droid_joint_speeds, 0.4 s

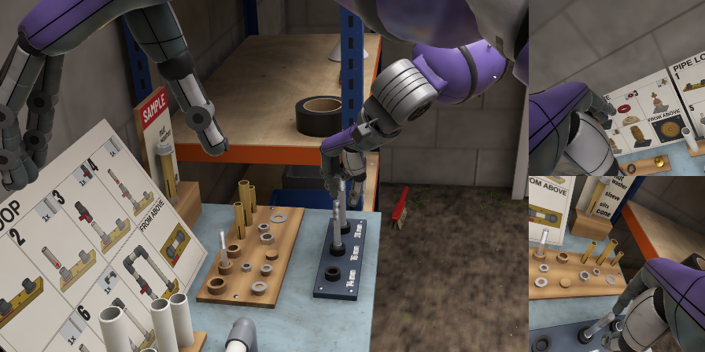R joints 93 101 -81 128 -133 76 -87, 368 -480 124, 0 0 -100, 56 -83 0, 14, tips 15 26 124, 15 67 125, 7 43 71, -10 40 63. L joints 141 11 -78 62 -104 94 -130, 603 4 448, 0 0 -100, -100 0 0, 96, tips 15 12 123, 21 -106 124, 4 -106 125, -13 -107 122. Torso joints 434. Base. Camera 527 356 597, -4 -89 -45, -99 8 -7

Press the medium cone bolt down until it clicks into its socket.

[-0.05, -0.02, -0.05, 0.00, -0.08, -0.05, 0.08, 0.87, 0.000, 0.003, 0.000, 0.000, 0.000, 0.000, 0.000, -0.001, 0.002, 0.001, 0.000, 0.003, 0.00, 0.00, 0.00, -0.01, 0.00, 0.00, 0.00, 0.00, 0.000, 0.000, 0.000, 0.000, 0.000, 0.000, 0.000, 0.000, 0.000, 0.000, 0.000, 0.000, 0.000, 0.000, 0.000, 0.000]
